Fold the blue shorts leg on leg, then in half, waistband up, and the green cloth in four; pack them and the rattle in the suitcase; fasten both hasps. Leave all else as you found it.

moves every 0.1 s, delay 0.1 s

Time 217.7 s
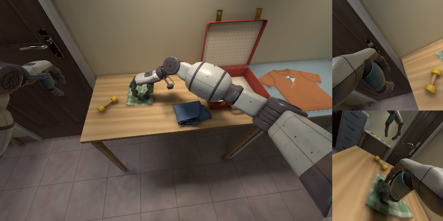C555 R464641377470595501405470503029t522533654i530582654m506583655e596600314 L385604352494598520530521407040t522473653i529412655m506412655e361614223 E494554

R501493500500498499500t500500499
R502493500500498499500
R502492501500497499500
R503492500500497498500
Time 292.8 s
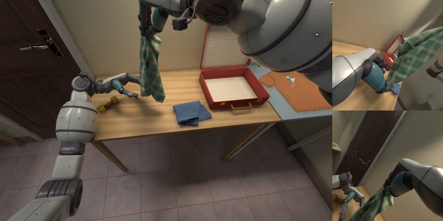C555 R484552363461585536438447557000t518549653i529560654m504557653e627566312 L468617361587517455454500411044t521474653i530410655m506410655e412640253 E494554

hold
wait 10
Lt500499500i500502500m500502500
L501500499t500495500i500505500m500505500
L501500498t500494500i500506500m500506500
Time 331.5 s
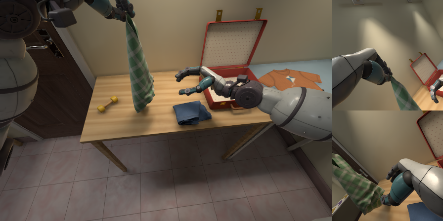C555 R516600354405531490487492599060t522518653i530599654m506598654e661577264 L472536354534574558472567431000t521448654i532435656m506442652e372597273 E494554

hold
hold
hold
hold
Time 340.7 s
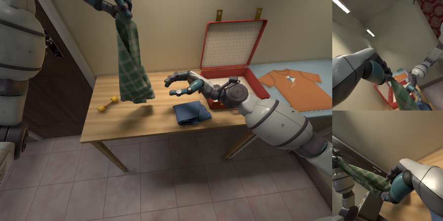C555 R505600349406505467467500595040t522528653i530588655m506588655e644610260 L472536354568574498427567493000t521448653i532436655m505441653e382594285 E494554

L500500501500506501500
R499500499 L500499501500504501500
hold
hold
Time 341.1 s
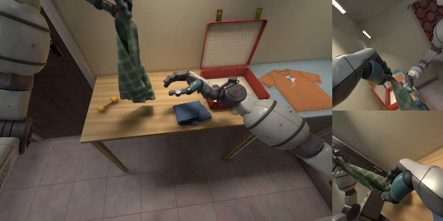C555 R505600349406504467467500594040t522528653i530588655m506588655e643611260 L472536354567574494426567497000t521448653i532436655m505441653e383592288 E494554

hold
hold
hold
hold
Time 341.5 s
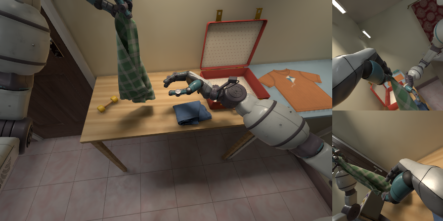C555 R505600349406504467467500594040t522528653i530588655m506588655e643611260 L472536354567574495426567497000t521448653i532436655m505441653e383592288 E494554

hold
hold
hold
hold
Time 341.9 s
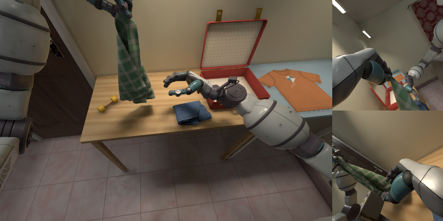C555 R505600349406504467467500594040t522528653i530588655m506588655e643611260 L472536354567574495426567497000t521448653i532436655m505441653e383592288 E494554

hold
hold
hold
hold
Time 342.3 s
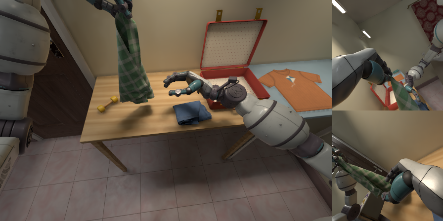C555 R505600349406504467467500594040t522528653i530588655m506588655e643611260 L472536354567574495426567497000t521448653i532436655m505441653e383592288 E494554

hold
hold
hold
hold
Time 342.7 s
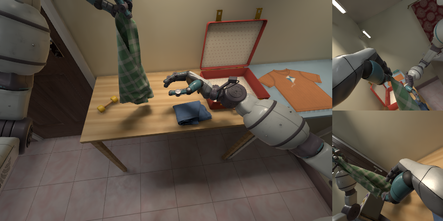C555 R505600349406504467467500594040t522528653i530588655m506588655e643611260 L472536354567574495426567497000t521448653i532436655m505441653e383592288 E494554

hold
hold
hold
hold
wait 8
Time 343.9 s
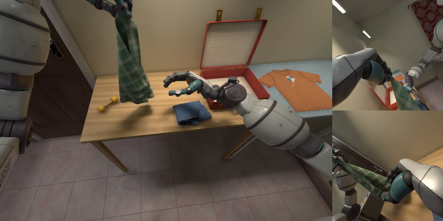C555 R505600349406504467467500594040t522528653i530588655m506588655e643611260 L472536354567574495426567497000t521448653i532436655m505441653e383592288 E494554

hold
hold
hold
hold
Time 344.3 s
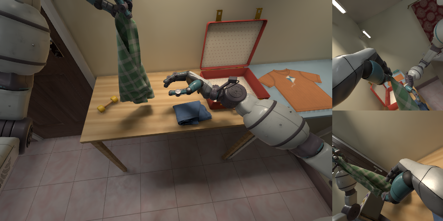C555 R505600349406504467467500594040t522528653i530588655m506588655e643611260 L472536354567574495426567497000t521448653i532436655m505441653e383592288 E494554

hold
hold
hold
hold
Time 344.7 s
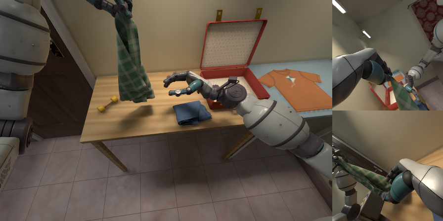C555 R505600349406504467467500594040t522528653i530588655m506588655e643611260 L472536354567574495426567497000t521448653i532436655m505441653e383592288 E494554

hold
hold
R497500499
R494500498
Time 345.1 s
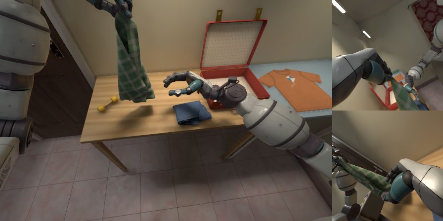C555 R505600349406504467467500594040t522528653i530588655m506588655e643611260 L472536354567574495426567497000t521448653i532436655m505441653e383592288 E494554

R492499497500501500500
R490498496500502501500
R489499495500502500500
R488500495499502500500
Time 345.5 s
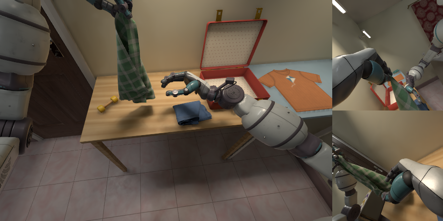C555 R501600348405503468468500595040t522528653i530588655m506588655e642610262 L472536354567574495426567497000t521448653i532436655m505441653e383592288 E494554

R487499495500502500500
R486499494500502500500
R486499494500503500500
R486500495
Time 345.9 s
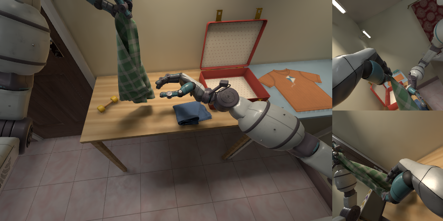C555 R495600345404503471471500596040t522528653i530588655m506588655e643608265 L472536354567574495426567497000t521448653i532436655m505441653e383592288 E494554

R486500495500501500500
R487500496
R488500496e502487514
R490500496e502487514
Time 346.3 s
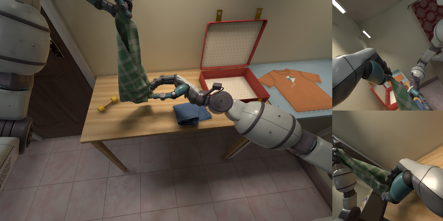C555 R489600343404503473473500596040t522528653i530588655m506588655e643605270 L472536354567574495426567497000t521448653i532436655m505441653e383592288 E494554

R492500497e501490511
R493501498e500493509
Re500495506
Re501498502
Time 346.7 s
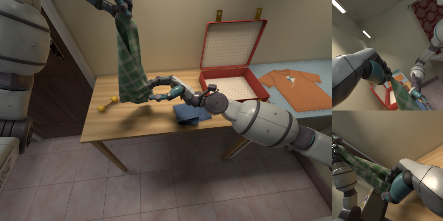C555 R486600342404503473473500596040t522528653i530588655m506588655e642602274 L472536354567574495426567497000t521448653i532436655m505441653e383592288 E494554

Re501499500
Re500499500
Re500500500
Re500500500
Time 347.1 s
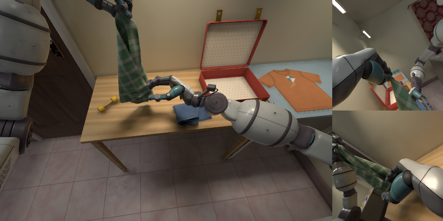C555 R486600342404503473473500596040t522528653i530588655m506588655e643602274 L472536354567574495426567497000t521448653i532436655m505441653e383592288 E494554

Re500500500
R500500500 L500500500
hold
hold
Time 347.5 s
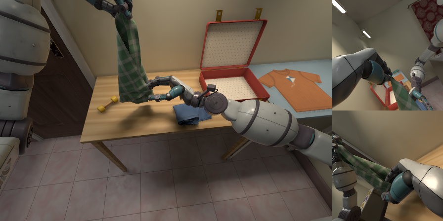C555 R486600342404503473473500596040t522528653i530588655m506588655e643602274 L472536354567574495426567497000t521448653i532436655m505441653e383593288 E494554

hold
hold
hold
hold
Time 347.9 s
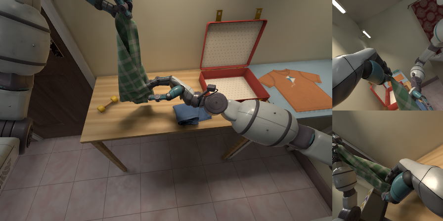C555 R486600342404503473473500596040t522528653i530588655m506588655e643602274 L472536354567574495426567497000t521448653i532436655m505441653e383593288 E494554

hold
hold
hold
hold
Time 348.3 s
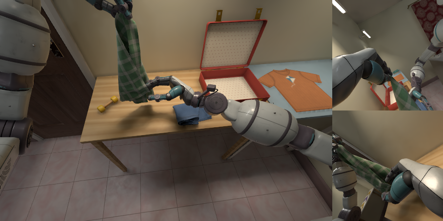C555 R486600342404503473473500596040t522528653i530588655m506588655e643602274 L472536354567574495426567497000t521448653i532436655m505441653e383593288 E494554

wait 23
R500500497
R500499494
R500499494
R499499495
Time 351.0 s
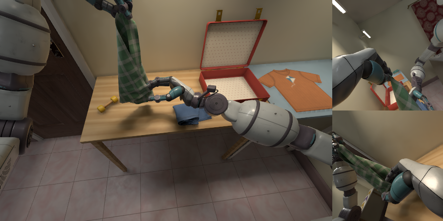C555 R486600341404503473473500596040t522528653i530588655m506588655e644600274 L472536354567574495426567497000t521448653i532436655m505441653e383593288 E494554

R498500495
R498499495
R497500496
R496500496
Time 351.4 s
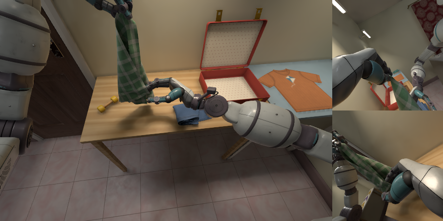C555 R485600338404503473473500596040t522528653i530588655m506588655e644598275 L472536354567574495426567497000t521448653i532436655m505441653e383593288 E494554

R495500496
R495500497
hold
hold
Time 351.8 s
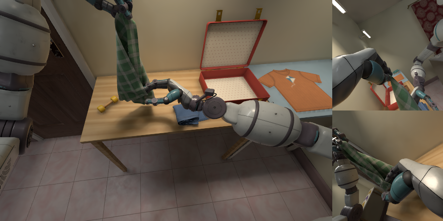C555 R483600337404503473473500596040t522528653i530588655m506588655e644595278 L472536354567574495426567497000t521448653i532436655m505441653e383592288 E494554

hold
hold
hold
hold
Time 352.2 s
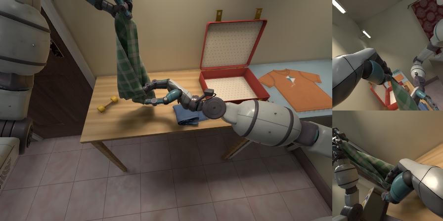C555 R483600337404503473473500596040t522528653i530588655m506588655e644595278 L472536354567574495426567497000t521448653i532436655m505441653e383593288 E494554

hold
hold
hold
hold
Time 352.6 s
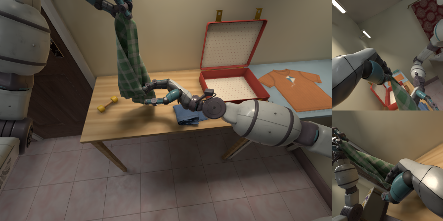C555 R483600337404503473473500596040t522528653i530588655m506588655e644595278 L472536354567574495426567497000t521448653i532436655m505441653e383593288 E494554

hold
hold
hold
hold
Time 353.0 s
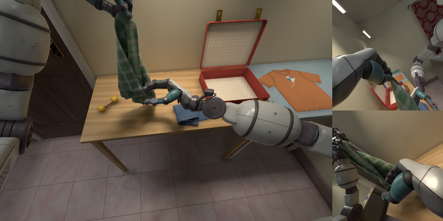C555 R483600337404503473473500596040t522528653i530588655m506588655e644595278 L472536354567574495426567497000t521448653i532436655m505441653e383593288 E494554

hold
hold
hold
hold
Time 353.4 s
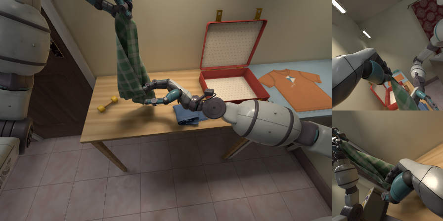C555 R483600337404503473473500596040t522528653i530588655m506588655e644595278 L472536354567574495426567497000t521448653i532436655m505441653e383593288 E494554

hold
hold
hold
hold
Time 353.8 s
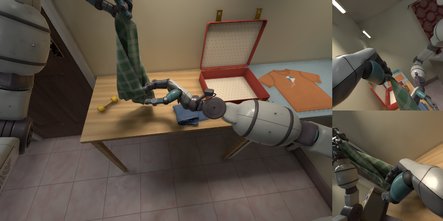C555 R483600337404503473473500596040t522528653i530588655m506588655e644595278 L472536354567574495426567497000t521448653i532436655m505441653e383593288 E494554

hold
hold
hold
hold
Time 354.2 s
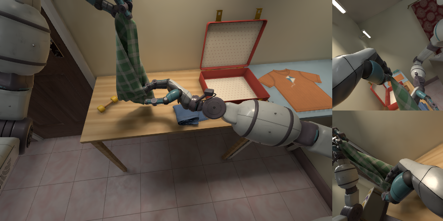C555 R483600337404503473473500596040t522528653i530588655m506588655e644595278 L472536354567574495426567497000t521448653i532436655m505441653e383593288 E494554

hold
hold
hold
hold
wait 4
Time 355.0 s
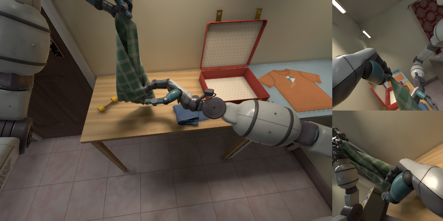C555 R483600337404503473473500596040t522528653i530588655m506588655e644595278 L472536354567574495426567497000t521448653i532436655m505441653e383593288 E494554

hold
hold
hold
hold
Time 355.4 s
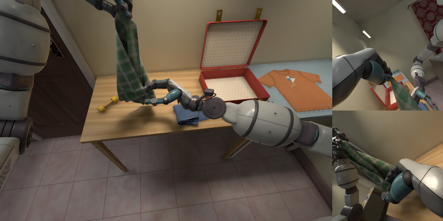C555 R483600337404503473473500596040t522528653i530588655m506588655e644595278 L472536354567574495426567497000t521447653i532436655m505441653e383593288 E494554

hold
hold
hold
hold
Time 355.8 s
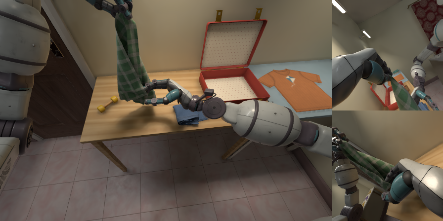C555 R483600337404503473473500596040t522528653i530588655m506588655e644595278 L472536354567574495426567497000t521447653i532436655m505441653e383593288 E494554

hold
hold
hold
hold
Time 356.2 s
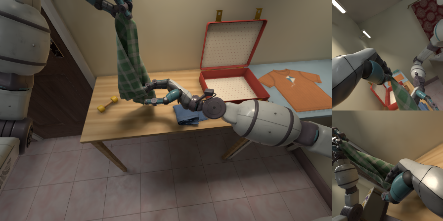C555 R483600337404503473473500596040t522528653i530588655m506588655e644595278 L472536354567574495426567497000t521447653i532436655m505441653e383593288 E494554

hold
hold
hold
hold
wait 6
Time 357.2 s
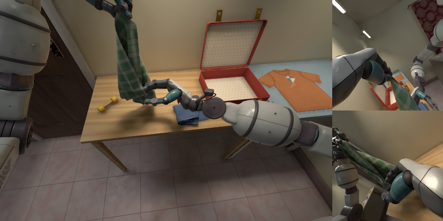C555 R483600337404503473473500596040t522528653i530588655m506588655e644595278 L472536354567574495426567497000t521447653i532436655m505441653e383593288 E494554

hold
hold
hold
hold
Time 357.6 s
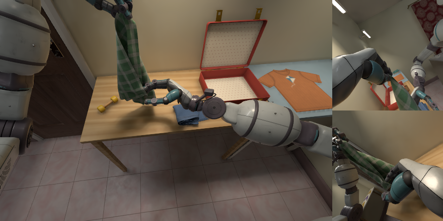C555 R483600337404503473473500596040t522528653i530588655m506588655e644595278 L472536354567574495426567497000t521447653i532436655m505441653e383593288 E494554

hold
hold
hold
hold
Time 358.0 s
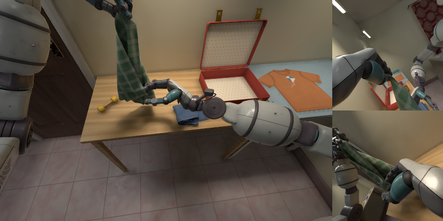C555 R483600337404503473473500596040t522528653i530588655m506588655e644595278 L472536354567574495426567497000t521447653i532436655m505441653e383593288 E494554

hold
R503500501
R507501502
R510502502
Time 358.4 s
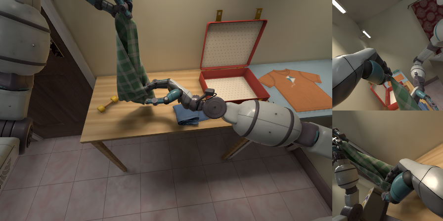C555 R484600337404503473473500596040t522528653i530588655m506588655e645597275 L472536354567574495426567497000t521447653i532436655m505441653e383593287 E494554

R511503502
R510504502
R509505501
R506506500
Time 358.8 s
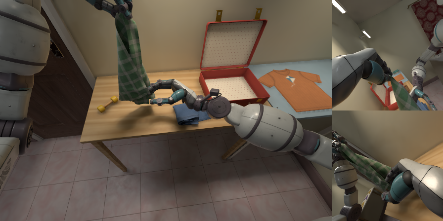C555 R489601338404504473473500596040t522528653i530588655m506588655e645604268 L472536354567574495426567497000t521447653i532436655m505441653e383593288 E494554

R503508499
R501511497
R500514495
R500516493
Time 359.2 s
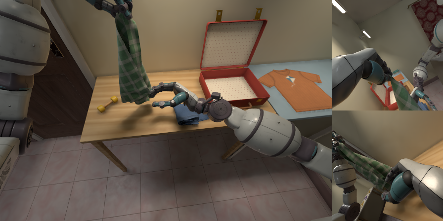C555 R490606337404504473473500596040t522528653i530588655m506588655e643609262 L472536354567574495426567497000t521447653i532436655m505441653e383593287 E494554

R500515492
R498512492
R494509494
R488507494
